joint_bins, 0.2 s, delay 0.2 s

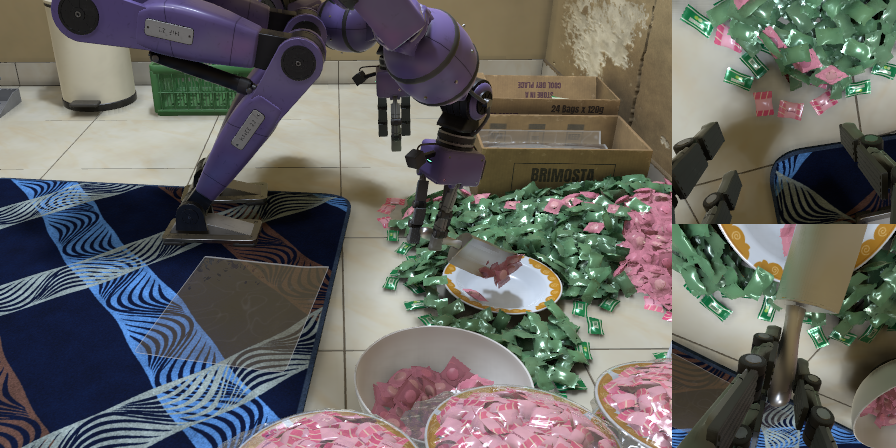R joints 55 73 -54 95 56 -64 25, 446 -386 160, -18 -15 -97, 33 -94 8, 19. L joints 37 21 -28 111 8 -89 40, 415 48 178, 5 -6 -100, -5 -100 6, 105. Torso joints 19. Camera 276 -1444 745, 0 88 -47, 100 0 0

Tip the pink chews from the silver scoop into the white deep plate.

127 126 120 139 93 115 140 0 137 125 119 125 129 133 131 52 127
